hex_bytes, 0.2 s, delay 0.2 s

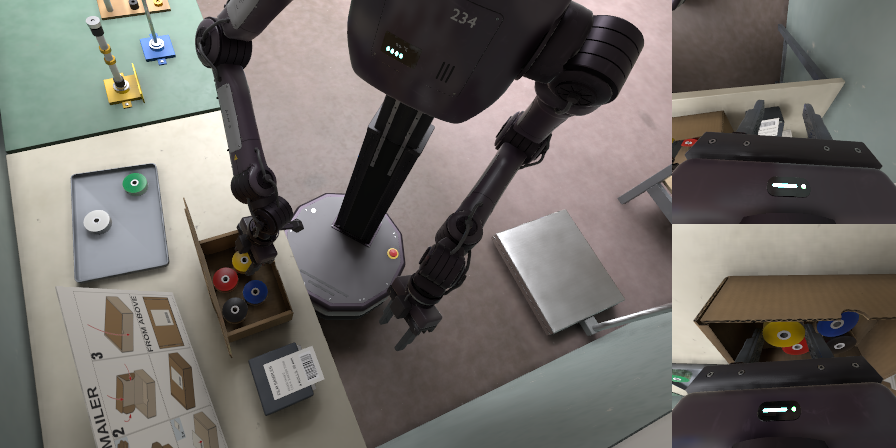R -78 996 359, -30 94 -15, 45 0 -89, 58. L 251 869 168, -22 88 -41, 38 -31 -87, 56. Base. Camera 1819, 13 90 42, 99 -15 0

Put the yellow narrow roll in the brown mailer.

8008018148008008005EB8008008008008008007EA800800800
